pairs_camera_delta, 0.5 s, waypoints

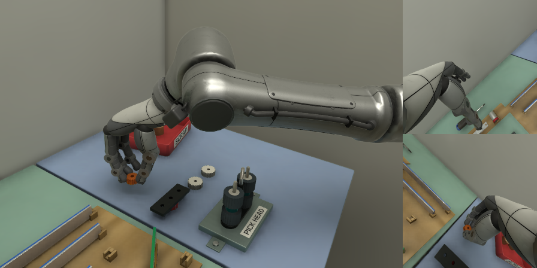R -117 68 525, -7 87 48, -94 -22 25, 12, tips 16 35 134, 25 64 136, 6 64 135, -11 57 132. L -334 15 186, -5 88 47, 74 35 -58, 104, tips 9 10 133, 25 -112 135, 6 -113 135, -11 -113 131. Base. Camera 1220, 5 -88 -48

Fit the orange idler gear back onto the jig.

R: position x=+87 y=-47 z=-47 rotation rx=+0.0 ry=-0.7 rz=-0.4 grip=-12 thumb thumb_x=+0 thumb_y=+4 thumb_z=-1 index index_x=+0 index_y=-2 index_z=+0 middle middle_x=+0 middle_y=-2 middle_z=-1 ring ring_x=+0 ring_y=+0 ring_z=+0 | L: position x=+0 y=+0 z=+0 rotation rx=+0.0 ry=+0.0 rz=+0.0 | base forward=+0 left=+0 turn_left=+0.0
